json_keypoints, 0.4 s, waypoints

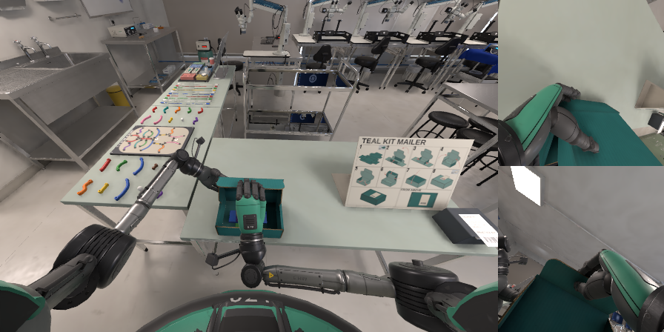R 392 18 1027, 98 6 -16, 16 2 99, 0, tips 15 38 124, 21 52 125, 4 51 125, -13 50 122, -28 53 109. L 498 68 892, -38 -90 -20, -46 0 89, 96, tips 16 12 123, 21 -106 124, 4 -106 125, -13 -107 122, -28 -105 102. Base. Head 0 45. Camera 91 0 1426, 69 0 -73, 0 -100 0
{"right": {"points": [273.6, 10.7, 1046.5, 390.1, 18.3, 1017.0, 393.4, 18.7, 1036.7], "thumb": [14.7, 38.2, 124.1], "index": [20.8, 51.7, 125.4], "middle": [4.4, 51.3, 125.1], "ring": [-12.8, 50.5, 121.9], "little": [-28.2, 53.3, 109.5]}, "left": {"points": [543.8, 176.0, 915.3, 471.7, 67.6, 943.4, 524.7, 67.6, 840.2], "thumb": [15.7, 12.2, 122.9], "index": [20.7, -106.0, 124.1], "middle": [3.6, -106.0, 125.2], "ring": [-12.7, -106.7, 121.9], "little": [-27.7, -105.1, 101.8]}, "base": [0.0, 0.0, 0.000], "head": [0.001, 0.787]}

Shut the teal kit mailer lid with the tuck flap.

{"right": {"points": [269.5, 10.0, 989.0, 389.3, 17.7, 979.5, 389.2, 17.8, 999.5], "thumb": [16.4, 55.9, 117.8], "index": [20.2, 42.2, 121.1], "middle": [4.6, 47.9, 123.5], "ring": [-11.4, 43.5, 119.2], "little": [-27.4, 50.5, 108.5]}, "left": {"points": [543.8, 175.4, 914.6, 471.8, 66.9, 943.1, 524.6, 66.8, 839.7], "thumb": [15.1, 12.1, 123.5], "index": [20.6, -105.2, 124.4], "middle": [3.6, -106.2, 125.1], "ring": [-12.6, -106.0, 121.9], "little": [-28.7, -103.1, 102.8]}, "base": [0.0, 0.2, 0.000]}
